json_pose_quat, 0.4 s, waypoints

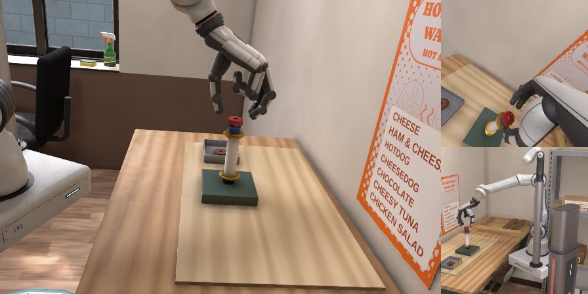R 508 314 1061, 0 1 -100, 93 36 0, 61, tips 20 25 176, 34 107 178, 8 108 178, -14 58 86, -31 57 78. Camera 742 -517 1321, -28 88 -39, 94 34 9
{"arm": {"position": [0.508, 0.314, 1.061], "rotation": [0.005, -0.565, -0.825, -0.003], "gripper": 0.061, "thumb": [0.020, 0.025, 0.176], "index": [0.034, 0.107, 0.178], "middle": [0.008, 0.108, 0.178], "ring": [-0.014, 0.058, 0.086], "little": [-0.031, 0.057, 0.078]}}

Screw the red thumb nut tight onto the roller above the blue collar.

{"arm": {"position": [0.514, 0.316, 1.124], "rotation": [-0.047, -0.560, -0.819, -0.114], "gripper": 0.081, "thumb": [0.021, 0.015, 0.177], "index": [0.034, 0.117, 0.178], "middle": [0.008, 0.118, 0.178], "ring": [-0.014, 0.058, 0.093], "little": [-0.030, 0.055, 0.084]}}
